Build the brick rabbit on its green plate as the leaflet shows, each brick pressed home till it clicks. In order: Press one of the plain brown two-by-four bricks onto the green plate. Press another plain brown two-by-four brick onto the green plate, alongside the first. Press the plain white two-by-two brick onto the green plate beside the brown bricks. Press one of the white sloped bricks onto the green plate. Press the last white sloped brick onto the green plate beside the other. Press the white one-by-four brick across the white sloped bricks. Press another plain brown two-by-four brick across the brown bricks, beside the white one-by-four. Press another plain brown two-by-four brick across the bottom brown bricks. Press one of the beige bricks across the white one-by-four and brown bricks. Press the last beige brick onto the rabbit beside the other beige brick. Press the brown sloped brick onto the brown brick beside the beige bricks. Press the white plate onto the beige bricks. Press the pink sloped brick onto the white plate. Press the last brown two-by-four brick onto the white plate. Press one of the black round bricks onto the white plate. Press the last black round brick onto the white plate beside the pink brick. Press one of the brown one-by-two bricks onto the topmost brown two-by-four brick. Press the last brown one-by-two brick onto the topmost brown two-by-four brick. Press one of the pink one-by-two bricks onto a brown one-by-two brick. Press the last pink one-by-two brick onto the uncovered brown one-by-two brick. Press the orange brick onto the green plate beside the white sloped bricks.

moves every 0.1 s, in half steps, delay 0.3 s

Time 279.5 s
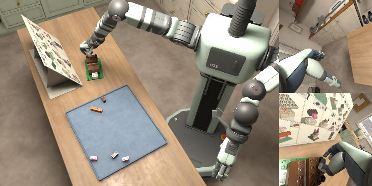C555 R422795522498600499416499554000t514529590i515547592m506536562r492534556e477689490 L564724336500600501541499591081t513510603i518411604m503411605r489410602e629652400

Rt500504500i500499500
Rt500504500
Rt500502500i500499500
Rt501502498i501497498m500500499r500500499
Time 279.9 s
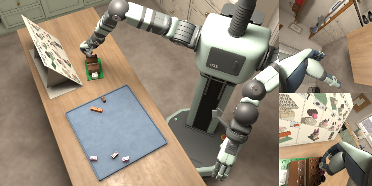C555 R422795522498600499416499554000t514532590i516543591m506536562r492534556e477689490 L564724336500600501541499591081t513510603i518411604m503411605r489410602e629652400

Rt501502498m500500498r500500498
Rm500500497r500500497
R502500500500500498500
Rm500500498r500500498
R502502500502500498500m500500498r500501498
R502502500
R504506502
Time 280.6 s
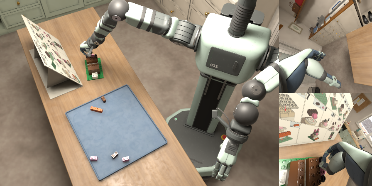C555 R422795522499600499416500554000t514533590i517542591m506536559r492534553e477689490 L564724336500600501541499591081t513510603i518411604m503411605r489410602e629652400

R506510502
R506514502
R508514502t502510495i502490494
R506510502t503517489i503485488m500501499r500500499
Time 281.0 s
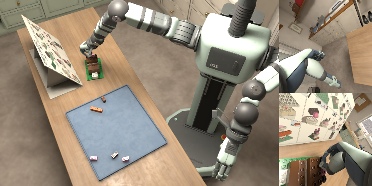C555 R422796522500600500416500555000t514533590i517542591m506536558r492535551e477690490 L564724336500600501541499591081t513510603i518411604m503411605r489410602e629652400

R506510500500500498500t504520487i504482486m500500498r500500498
Rm500500497
Rr500500498
Rm500500498r500501498
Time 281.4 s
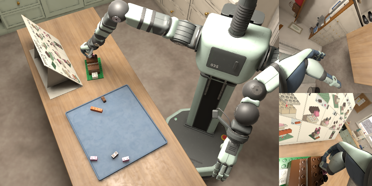C555 R422797522499600500416499554000t514534589i516542590m506537557r492535551e477691490 L565724336500600501541499591081t513510603i518411604m503411605r489410602e629652400

Rm500501498
hold
R504504500r500501499
R504498500
R502490500
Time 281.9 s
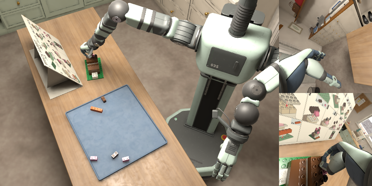C555 R422797522499600500416499554000t514534590i516542590m506537554r492535548e477691490 L565724336500600501541499591081t513510603i518411604m503411605r489410602e628652400

R502482500t504520486
R504470500
R504464498t504520485
R504470500t504519486i504483485
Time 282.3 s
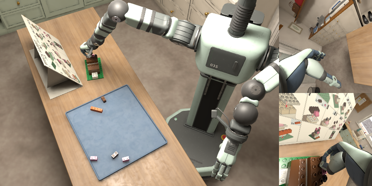C555 R422796522500600500416500554000t514534590i516541591m506538553r492536547e477690490 L564724337501600501541499591081t513510603i518411604m503411605r489410602e628652400

R502482500
hold
R500496502
Rt503516489i503486489m500501498r500501498
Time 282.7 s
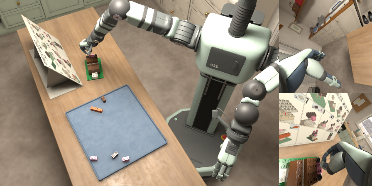C555 R423790522500600500416500554000t514534590i516541591m506538553r492536547e478686487 L565724336500600501541499591081t513510603i518411604m503411605r489410602e629652400

Rt502511493i502491493
Rt501506496i501495496
Rt500501498i501499499m500501498r499501498
Rt500499500i500502502m500500499
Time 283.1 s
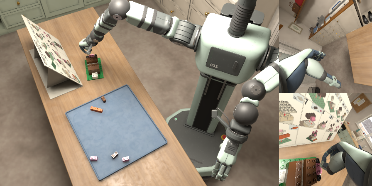C555 R422790522500600500416500554000t514534590i516541591m506538552r492537546e479685487 L564724336501600501541499591081t513510603i518411604m503411605r489410602e629652400

Rt500491508i499513511m499496509r500500499
Rt499476514i499531515m498503535r500499503
Rt499463513i503540511m499533552r501498507
Rt498466506i504534502m499549545
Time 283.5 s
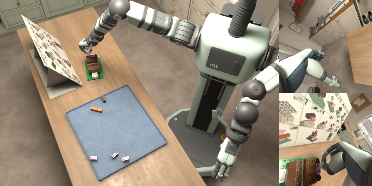C555 R422790522500600500416500554000t514533590i517543592m506539550r491537545e479685487 L564724336500600501541499591081t513510603i518411604m503411605r489410602e629652400

Rt500475500i504518498m498548523r500498508
Rt500488498i502508498m502528504
Ri501504499m502513499
hold
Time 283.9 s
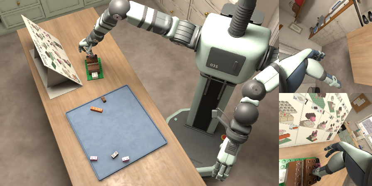C555 R422790522500600500416500554067t513497605i519584605m503570605r492535551e479685487 L564724336500600501541499591081t513510603i518411604m503411605r489410602e629652400

Rt500501500i500497501m501500500
R504490496t500504501i500493501m500494500
R508478488t500507501i500490501m500491500
R516478460t500509501i500489500m500489500
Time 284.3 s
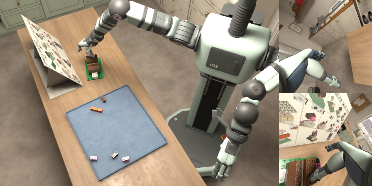C555 R422790522500600500416500554080t513489603i520590604m505589605r491534555e479685487 L564724336500600501541499591081t513510603i518411604m503411605r489410602e629652400

R527488424500502500500t499511500i500489500m500489500
R537498394500504500500t499511500i500489500m500489500
R541502378500506500500t500512500i500489500m500489500
R543506374500506500500t500512500i500495500m500489500
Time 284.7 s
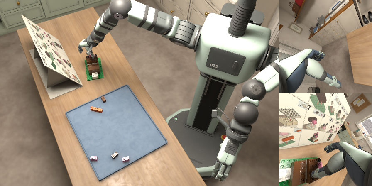C555 R424787516500600500416500555068t513497604i520578605m505579605r491534555e480682484 L564724337500600501541499591081t513510603i518411604m503411605r489410602e629652400

R543510372500506500500t500506500i500495500m500495500
R543512374500506500500t500504500i500496500m500496500
R543512372500506500500t501500500i500499500m500499500
R543512372500504500500t501509499i500496500m500494499r500500499
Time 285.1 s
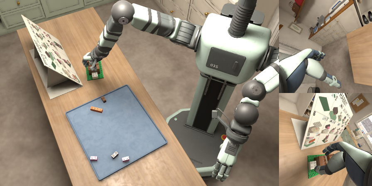C555 R433788491500600500418500558043t513511604i520567605m505566605r491534555e483678472 L564724336500600501541499591081t513510603i518411604m503411605r489410602e629652400

R543512372500504500500t500501500i500499500m500499500r500500501
R543510370500506500500t500503500i500498500m500498500r500500501
R543510370500506500500t499499500i500501500m500502500r500500501
R543512372500506500500
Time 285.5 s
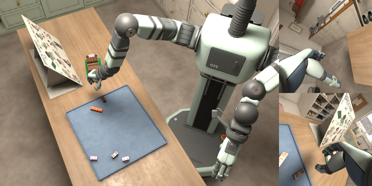C555 R442791464500600500421500561034t513516604i520564605m505562605r491534555e487679455 L564724336501600501541499591081t513510603i518411604m503411605r489410602e629652401

R541512372
R541512372498504500500
R541512372498506502500
R541514370500506502500
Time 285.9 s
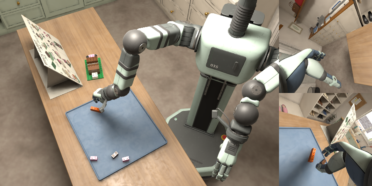C555 R451794436500600501423500564035t513516604i520564605m505563605r491534556e495684438 L564724336500600501541499591081t513510603i518411604m503411605r489410602e629652401

R541514370500506500500
R539516376500506500500
R537518380500504502500
R533522396500504502500
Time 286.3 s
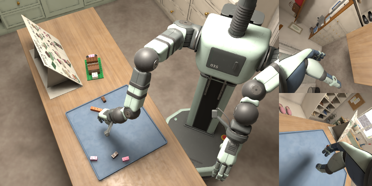C555 R459797409500600500426500567035t512516604i520564605m505563605r491534556e505693424 L564724336500600501541499591081t513510603i518411604m503411605r489410602e629652401

R527524416
R519524444
R512524470498500500500
R504516492
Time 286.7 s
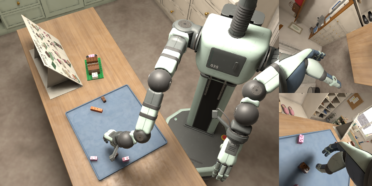C555 R467802385500600501429499570035t512516604i520564605m505563605r491534556e518711413 L565724336500600501541499591081t513510603i518411604m503411605r489410602e629652401

hold
hold
hold
hold
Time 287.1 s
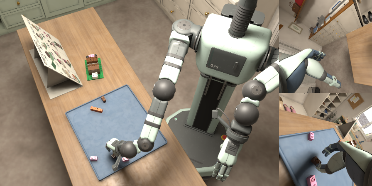C555 R470806379500600501429500570035t512516604i520564605m505563605r491534556e523724412 L565724336500600501541499591081t513510603i518411604m503411605r489410602e629652401

hold
hold
R500496506
hold
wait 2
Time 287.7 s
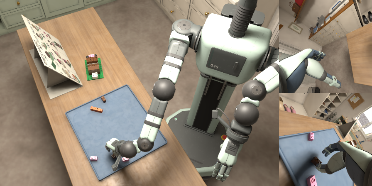C555 R470806379500600500429500570035t512516604i520564605m505563605r491534556e523724412 L565724336500600501541499591081t513510603i518411604m503411605r489410602e629652401

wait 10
R504506504t500503500i500496500m500497500
R508514504t500504500i500495500m500496500
R510524504i500495500
R508530504t500504500i500495500m500496500
R506526504i500495500m500496500
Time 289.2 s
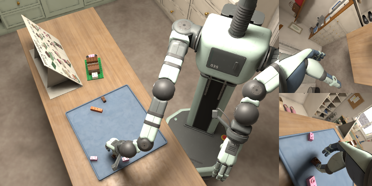C555 R469807379500600500429500570034t512516604i520563605m505563605r491534556e523724412 L565724336500600501541499591081t513510603i518411604m503411605r489410602e629652401

R504516504t500503500i500495500m500496500
R502506504t500503500i500495500m500496500
Rt500503500i500495500m500496500
Rt500503500i500495500m500496500
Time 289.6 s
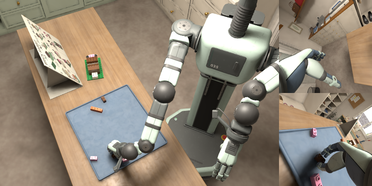C555 R471813379500600500429500570024t513521604i520557605m505558605r491534556e524730413 L565724336500600501541499591081t513510603i518411604m503411605r489410602e629652401

Rt500504500i500495500m500496500
Ri500494500m500496500
Rt500499500i500499499m500496500
Rt500505499i499497499m500498499r500500499
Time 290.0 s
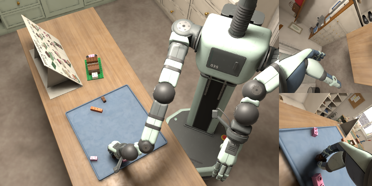C555 R471814379500600500429500570016t513524604i520551605m505553605r491534556e524732413 L565724336500600501541499591081t513510603i518411604m503411605r489410602e629652401

Rt501513496i498494497m500496497r500500498
Rt502521493i498491497m499494497r500500497
Ri498490496m499493497
Rm499492497r500500498
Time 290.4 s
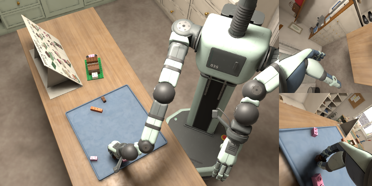C555 R471814379500600500429500570013t513523605i520549605m505550605r491534556e524732413 L565724336500600501541499591081t513510603i518411604m503411605r489410602e629652401

Ri498489496r500500498
Rr500500498
R502494504r500500498
R502480504
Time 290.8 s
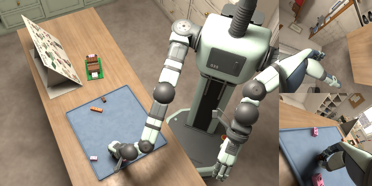C555 R471814379500600500429500570010t512526604i520549605m505550605r491534553e524732413 L565724336500600501541499591081t513510603i518411604m503411605r489410602e629652401

R500466510498498500500r500500498
R488458538498494500500
R481456568500488500500
R475460594500482500500r500501498
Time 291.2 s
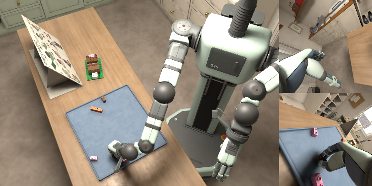C555 R471812379500600500429500570010t512526604i520548606m505550605r491534551e524730413 L564724336500600501541499591081t513510603i518411604m503411605r489410602e629652401

R471466610502478500500
R467472620502476498500
R463474626502474498500
R463476630500474498500r500501499
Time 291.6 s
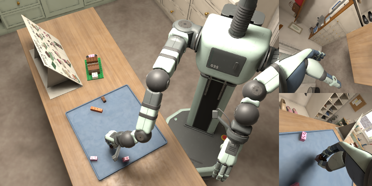C555 R466804391499600499423500564010t512526604i520548606m505550605r491534549e514708415 L565724336500600501541499591081t513510603i518411604m503411605r489410602e629652401

R463476632500474500500
R463478630500474500500
R463478628500474500500
R463478628500474500500
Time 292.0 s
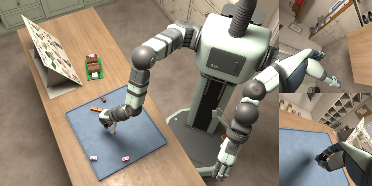C555 R458798416500600500413500549010t512526604i520548606m505550605r491535547e501691428 L564724336500600501541499591081t513510603i518411604m503411605r489410602e629652401

R461478628500474500500
R461478628500474500500
R461476626500472500500
R461476628500472500500
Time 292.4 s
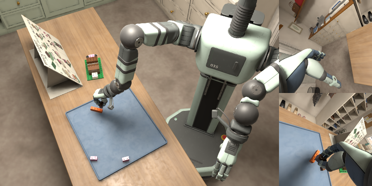C555 R449794443500600500405500532010t512526604i520548606m505550605r491536547e491681446 L564724336500600501541499591081t513510603i518411604m503411605r489410602e629652401

R461478628502474500500
R461478628502474500500
R459478628500472500500
R459482628500472500500e487526560
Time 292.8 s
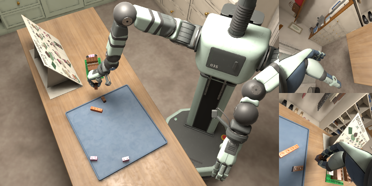C555 R439790470500600499401500513010t512526604i520548606m505550605r491536547e485675470 L564724337500600501541499591081t513510603i518411604m503411605r489410602e629652401

R461486624500474502500e481540550
R467490610500478502500e476550538
R473498590500484500500e480552538
R483508562500490500500
